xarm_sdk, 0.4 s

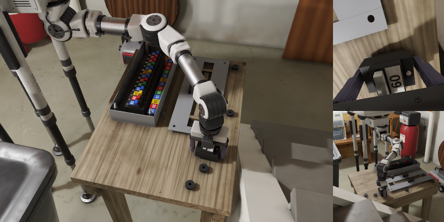R 784 -368 23, 1 0 -100, 97 -24 1, 91. Base. Camera 711 -937 856, -7 67 -74, 100 7 -4
arm.set_servo_cartesian([783.6, -368.4, 23.5, 179.6, -0.1, 76.2])
arm.set_gripper_position(705)
base.move(0.0, 0.0, 0.0)

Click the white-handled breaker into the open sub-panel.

arm.set_servo_cartesian([783.8, -368.3, 22.2, 179.6, -0.1, 76.2])
arm.set_gripper_position(505)
base.move(-0.1, -0.1, 0.0)
